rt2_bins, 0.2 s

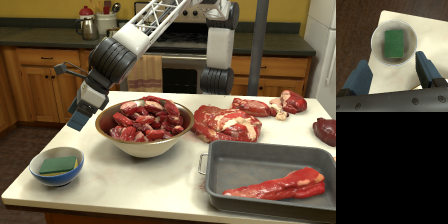R 913 377 197, 58 -21 -79, -33 -94 0, 76. Camera 1123 1128 565, -51 -74 -43, -82 57 -1

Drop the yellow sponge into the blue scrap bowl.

1 128 128 128 128 128 128 48
